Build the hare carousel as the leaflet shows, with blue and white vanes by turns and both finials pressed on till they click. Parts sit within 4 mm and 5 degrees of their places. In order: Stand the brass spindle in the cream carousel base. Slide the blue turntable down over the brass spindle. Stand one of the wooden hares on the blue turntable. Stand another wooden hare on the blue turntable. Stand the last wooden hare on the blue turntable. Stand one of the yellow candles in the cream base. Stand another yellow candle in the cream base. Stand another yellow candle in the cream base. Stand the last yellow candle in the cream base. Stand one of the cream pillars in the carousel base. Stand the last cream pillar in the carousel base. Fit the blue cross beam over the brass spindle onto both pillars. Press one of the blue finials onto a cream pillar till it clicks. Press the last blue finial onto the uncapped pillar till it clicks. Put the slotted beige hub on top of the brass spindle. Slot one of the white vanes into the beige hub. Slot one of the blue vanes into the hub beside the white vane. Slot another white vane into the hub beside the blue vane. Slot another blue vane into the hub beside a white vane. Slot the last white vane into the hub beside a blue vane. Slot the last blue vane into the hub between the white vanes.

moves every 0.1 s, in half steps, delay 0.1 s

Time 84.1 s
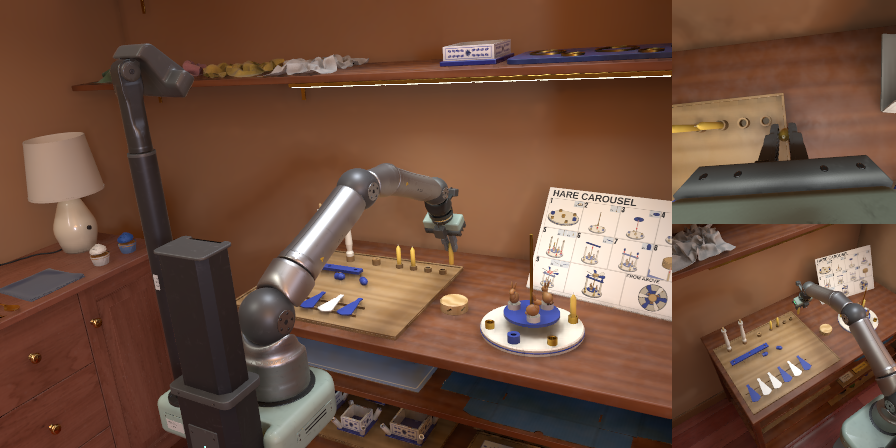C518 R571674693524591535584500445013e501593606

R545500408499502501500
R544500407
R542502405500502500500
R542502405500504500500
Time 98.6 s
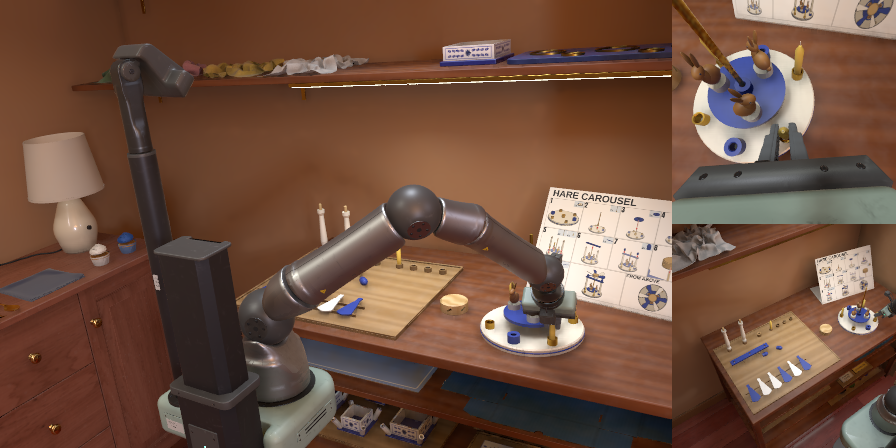C518 R607683585525582552590500457013e523585524

hold
hold
R497498494
R494498486
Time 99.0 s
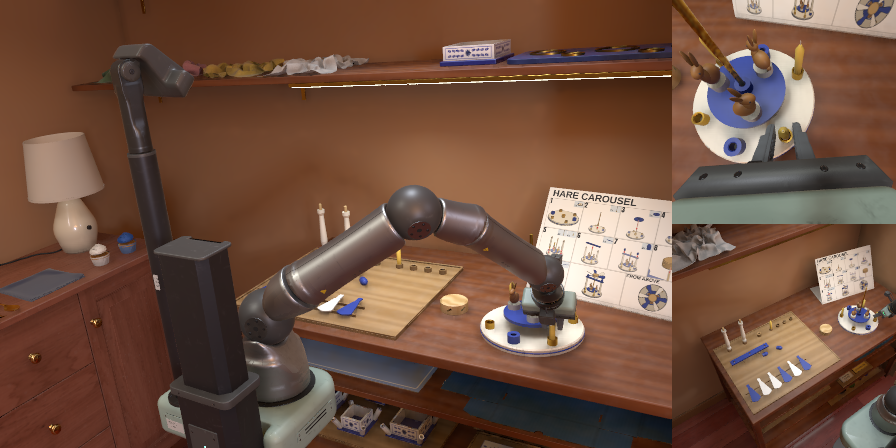C518 R606683585525582552590500457024e523585523

R485498472
R476500455
R469496454500500500508
R468492473
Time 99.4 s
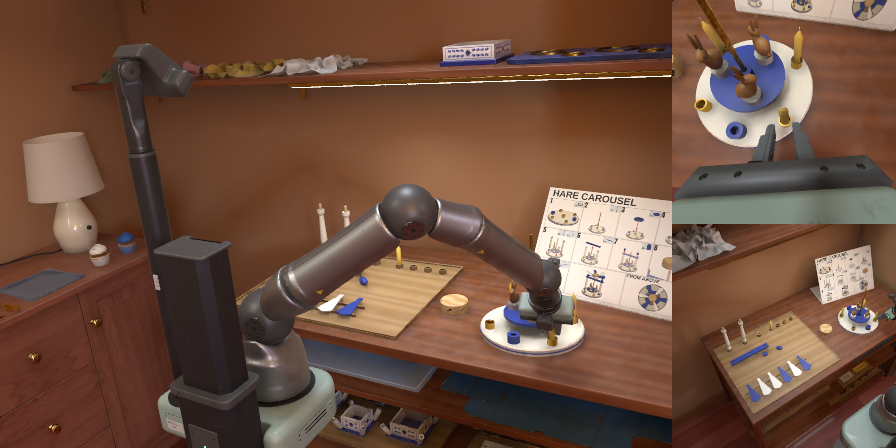C518 R602683576525582552590500457032e519582517

R469488495
R469486509
R463484525500498500500
R451480547500496503500
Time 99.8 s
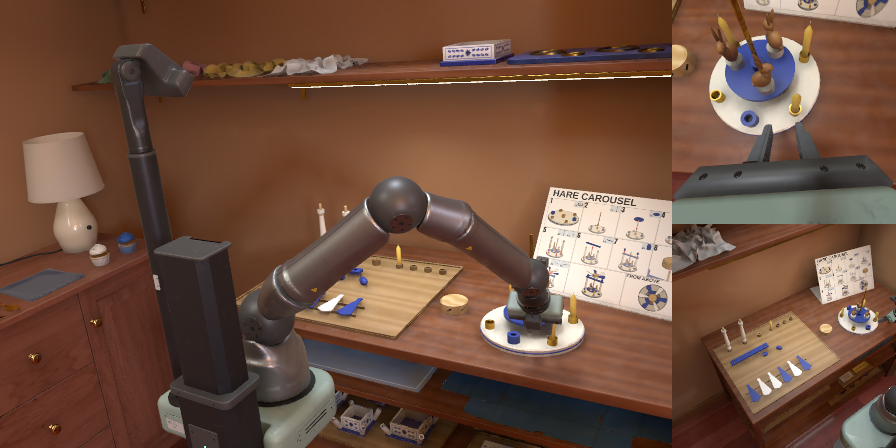C518 R594680578525582552591500457032e514577517

R444480565502494504500
R442484580502492507500e486472541
R443488590503492508500
R448492596503490508500
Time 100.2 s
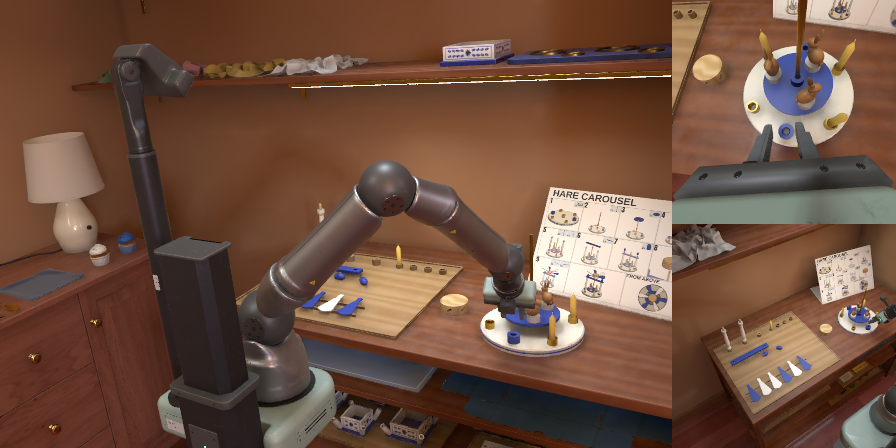C518 R582676595519582554592504462032e511571525

R452498598503490508500
R455500600503490508500
R455500598503490508500
R456500596503492508500
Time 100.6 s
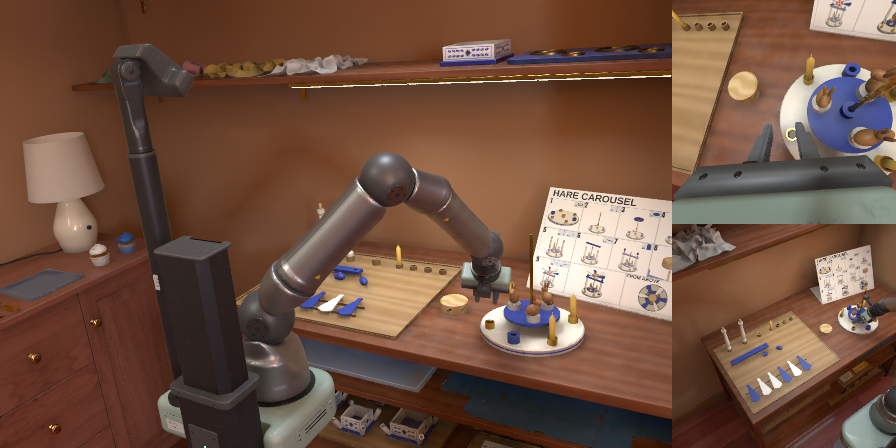C518 R571676617509582557595511469032e514571535

R458500598503492508500
R458500598502492507500
R458500598502494504500
R458500598501496501500
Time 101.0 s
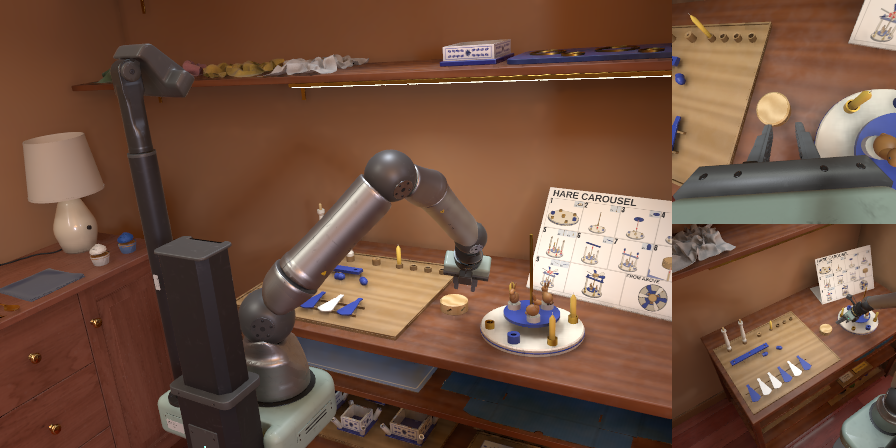C518 R562676638502581558595516475032e515573548

R458500598
R459500596501498499500
R461498597500500497500
R461500597500502494500
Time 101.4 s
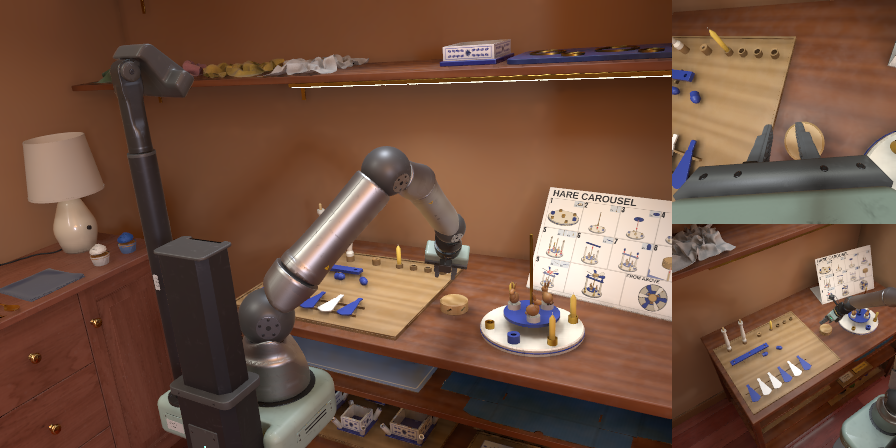C518 R553676660501581559596516476032e513574564

R459500599498502493500
R462500596497502492500
R462500596498504490500
R462500596498504490500
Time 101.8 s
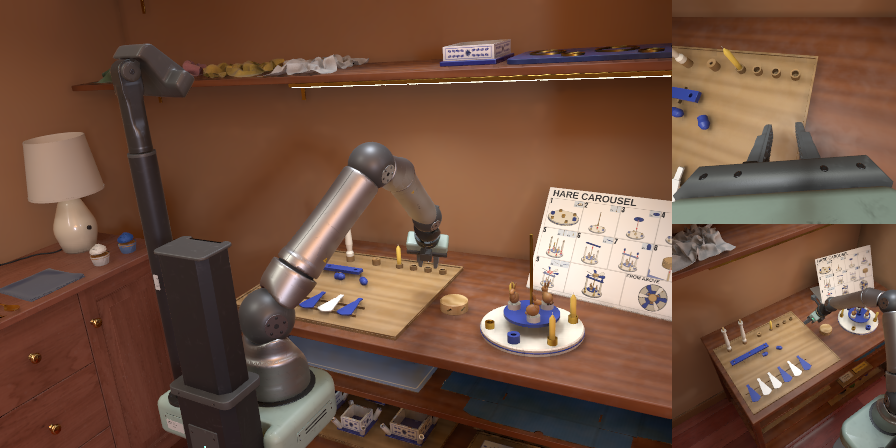C518 R544676681507582557596510474032e505575583

R462500596498504490500
R461500597498504490500
R462500596497504492500
R461500595498502493500
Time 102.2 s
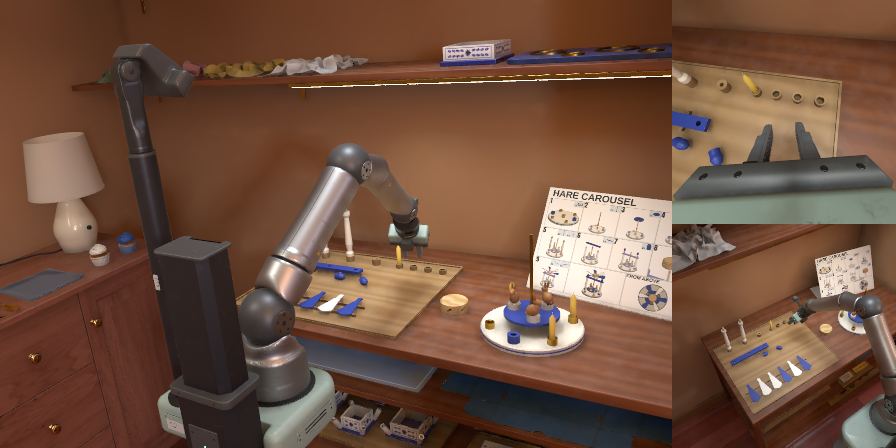C518 R536676703514582555596503471032e493580602

R465498587500502494500
R470500573
R478500556500500497500
R484500537
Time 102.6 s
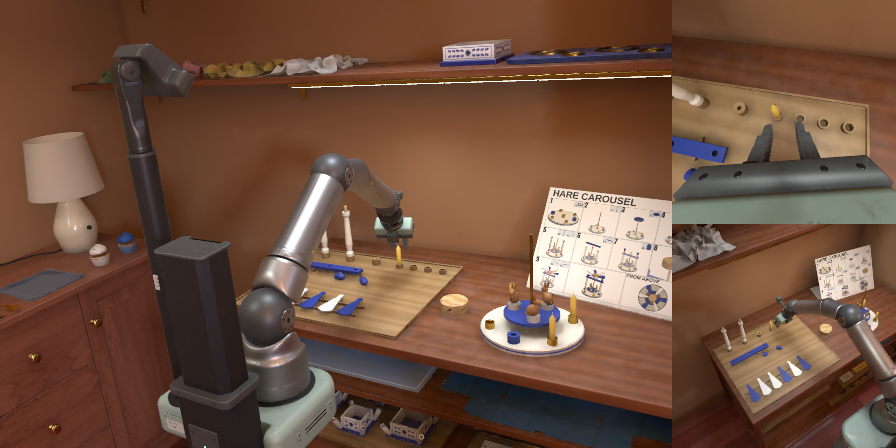C518 R529676719517582555596500471032e485588614

R491500522
R496500510
R499500504
hold
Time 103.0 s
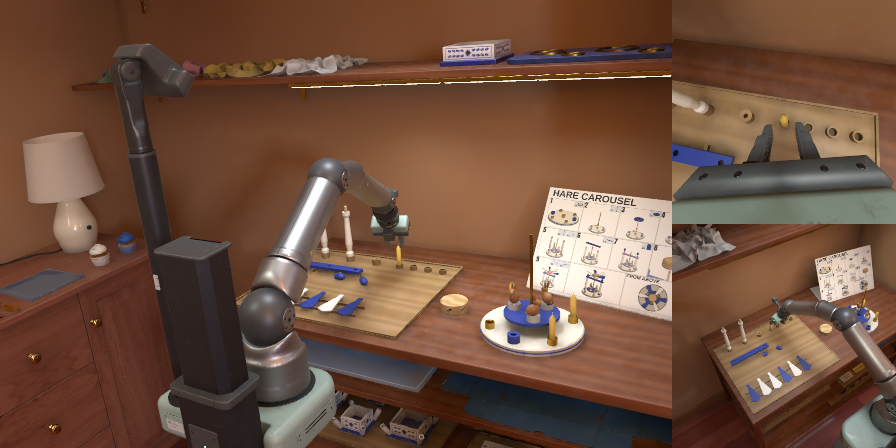C518 R528676722517582555596500471032e483589616

hold
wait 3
R503508506
R505518513
R506530520499498501500
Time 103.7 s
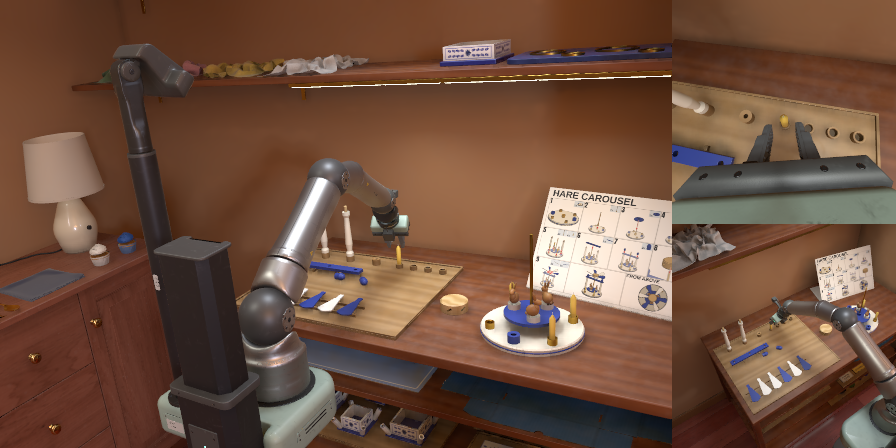C518 R528677723517582555596500471032e484592617

R506534522
R508534521
R505528518
R503518511
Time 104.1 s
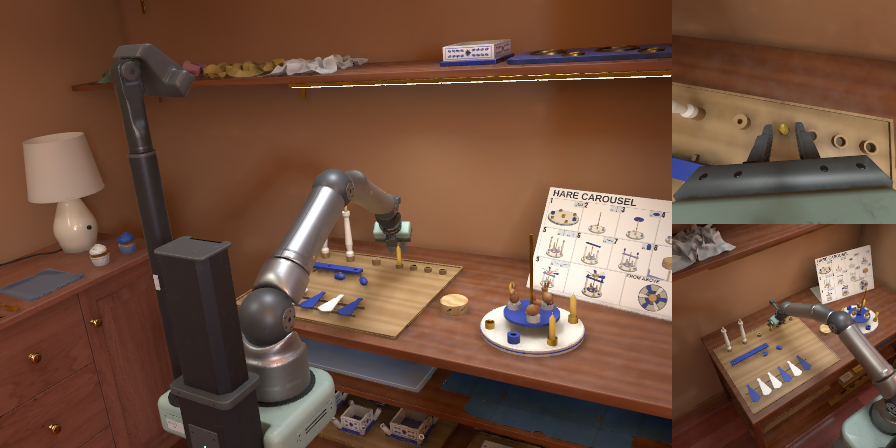C518 R530684728516582555596500472032e486600621

R502508504
hold
R501500501
R501500501500500500468
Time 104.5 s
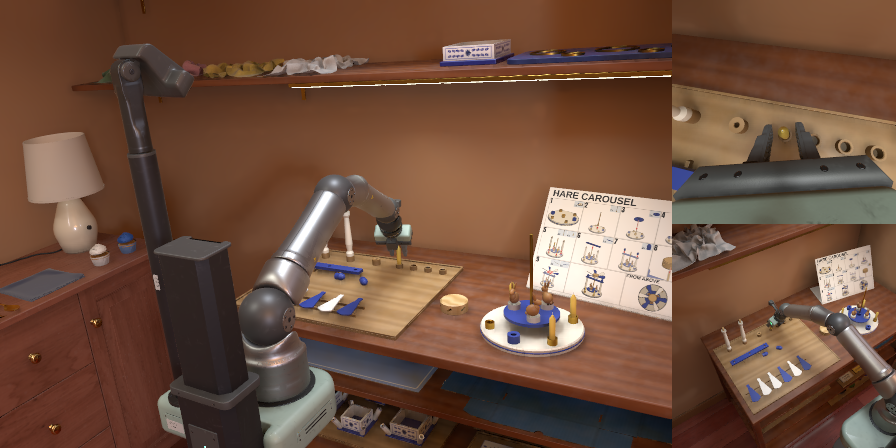C518 R530686729516582555596500472032e486601621

R500500500
hold
hold
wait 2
R500488500
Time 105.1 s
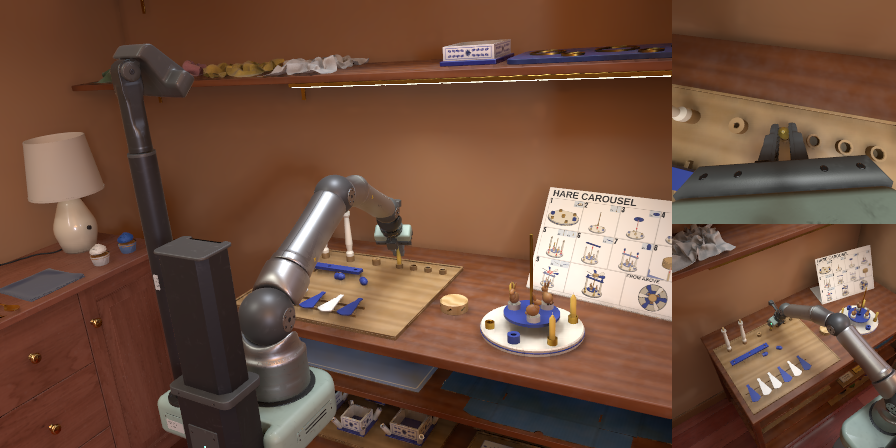C518 R530686729516582555596500472013e486601621

R501478499
R501472493
R504474481
R506476459
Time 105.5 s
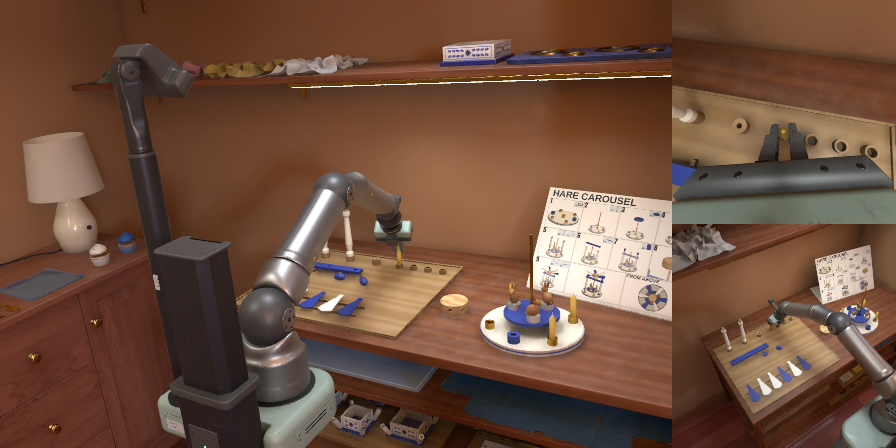C518 R530681728516582555596500472013e486597619

R511482436
R516482416
R520482403
R524482399
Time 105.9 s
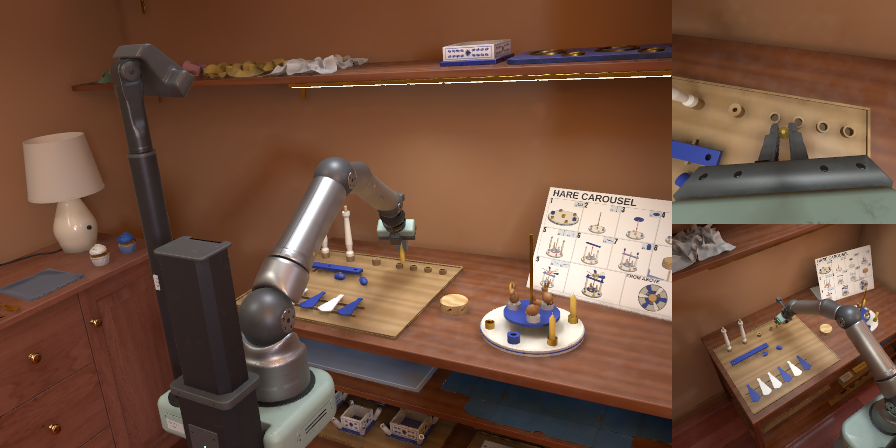C518 R533677712516582555596500472013e489583607

R529484399
R532488399
R534492400
R538496401
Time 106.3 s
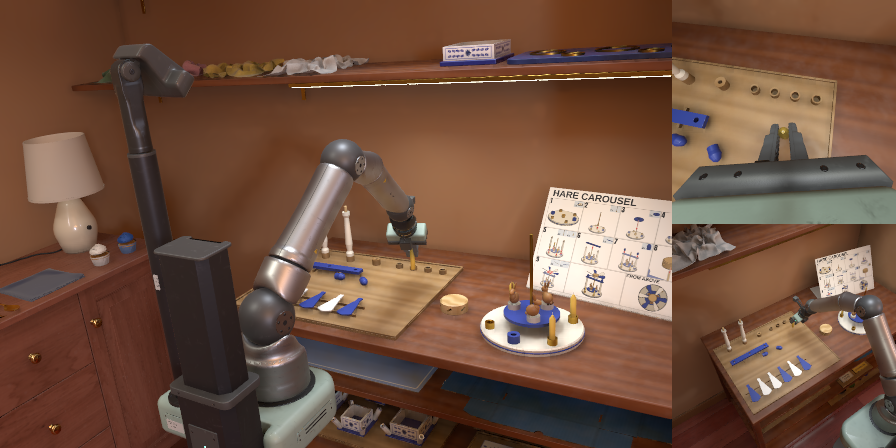C518 R539674690516582555596500472013e496572590

R542498402
R544500404
R545502402500498500500
R546502404
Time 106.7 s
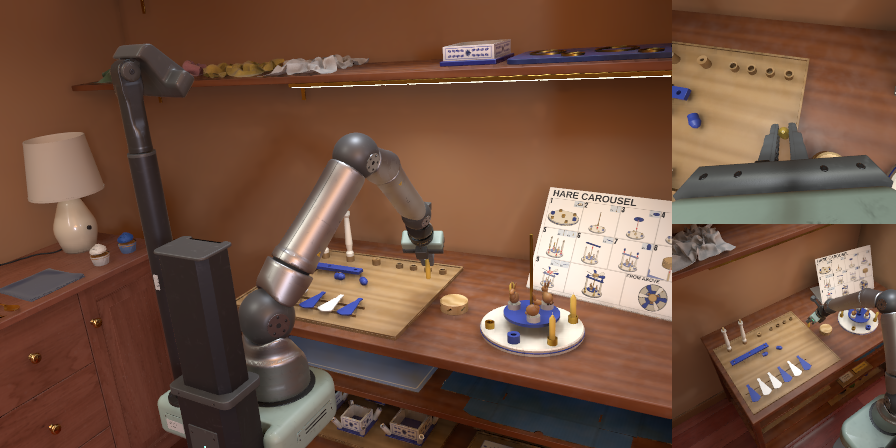C518 R549673668516582555596500472013e503569573

R546502404
R545502405
R546502404
R546502404
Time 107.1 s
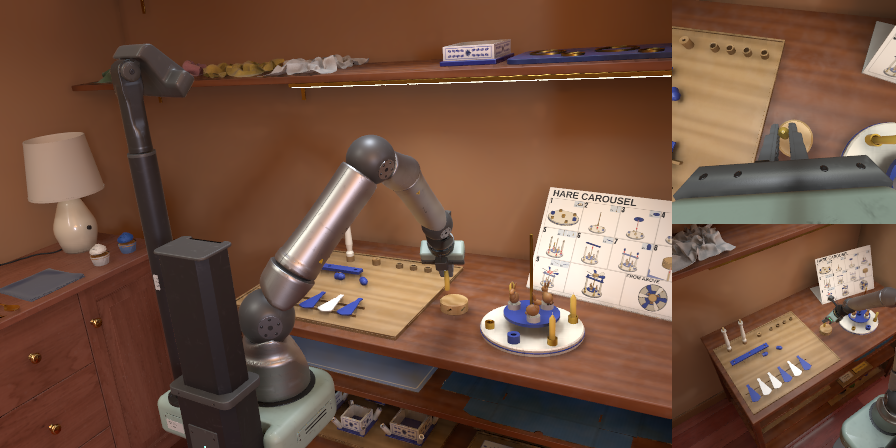C518 R559674647516582555596500472013e509568556

R545502405e515504429
R545502405e512506432
R544504407e509508435
R538502418500498500500e507508443
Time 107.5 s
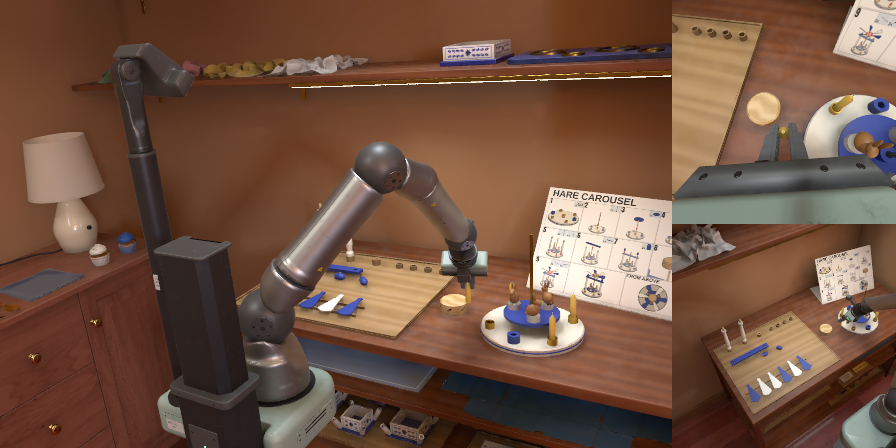C518 R569674626516582555596500472013e512569540

R532500434
R523502453
R515502470
R508500486
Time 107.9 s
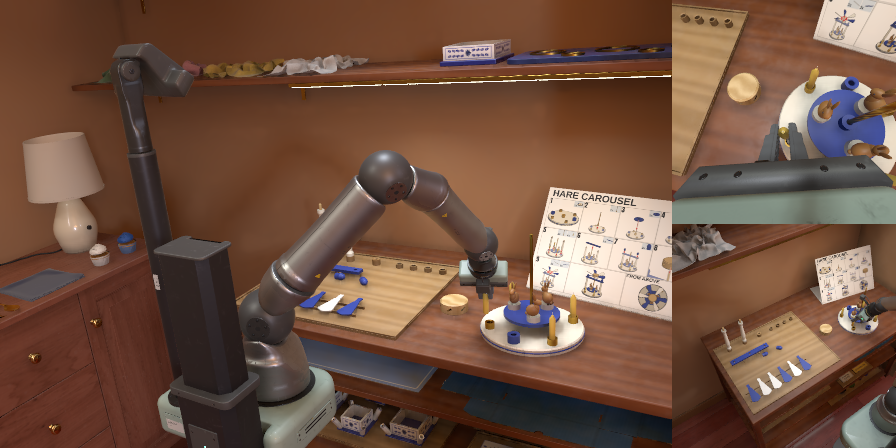C518 R575675613515582555596500473013e513571532

R505500494
hold
hold
hold
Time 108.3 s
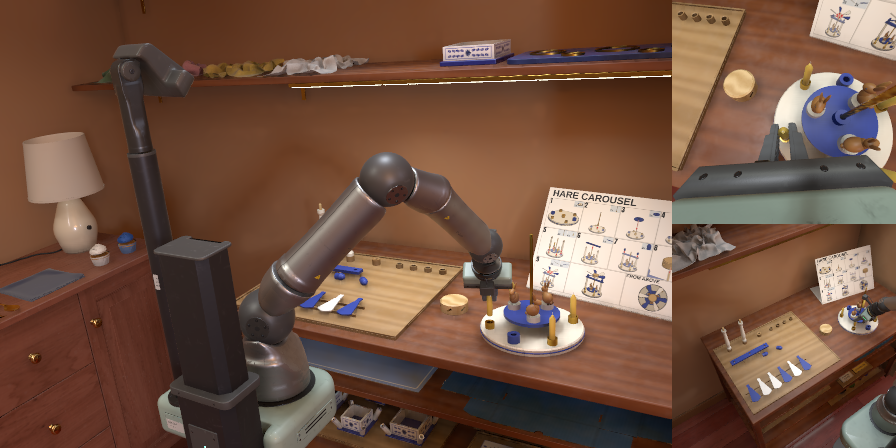C518 R576675611515582555596500473013e513571532

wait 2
R499510499
R499520499501500499500
R499522499
R500520500
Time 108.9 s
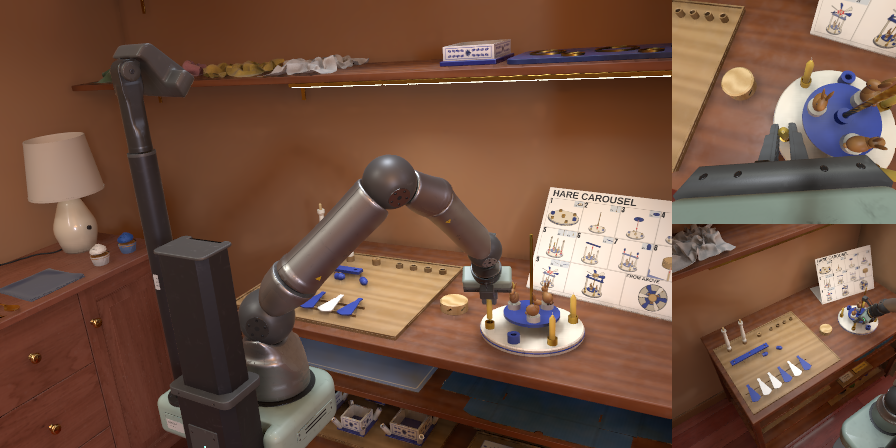C518 R576678611516582556596499473013e514573531

R500518500
R500516500
R500516500
R500514500
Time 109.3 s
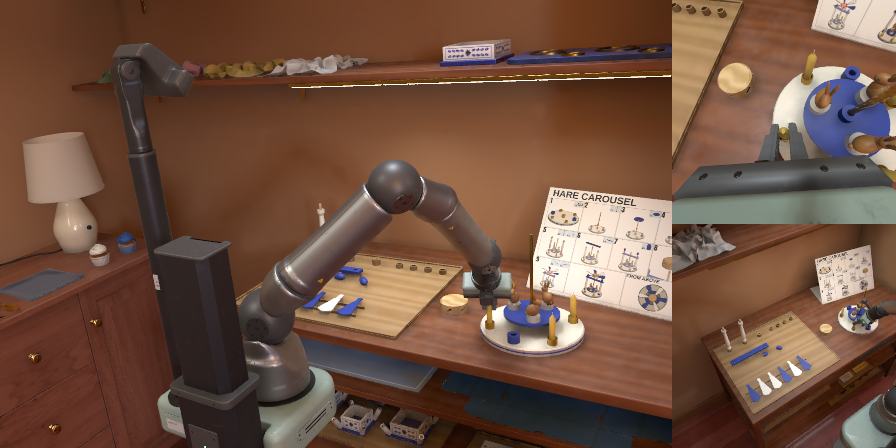C518 R576682611516581556596499473013e517575531

R500510500
hold
R500502500
hold
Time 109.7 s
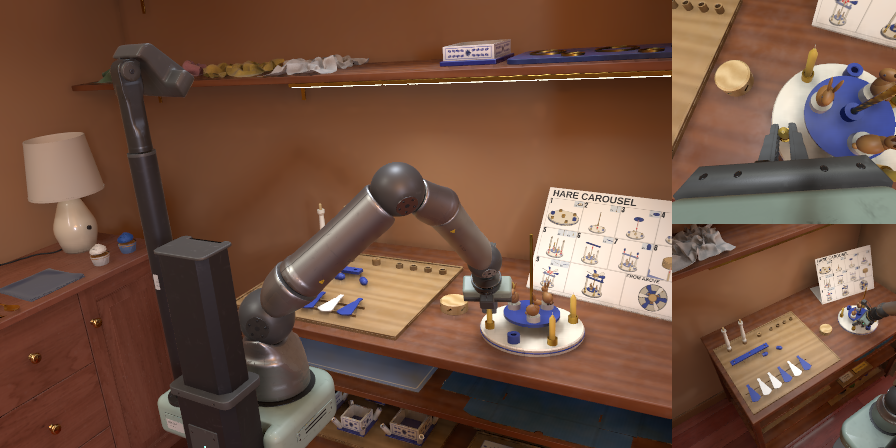C518 R576683611516582556596499473013e517576531

hold
R500500500500500500511
hold
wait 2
R497500494
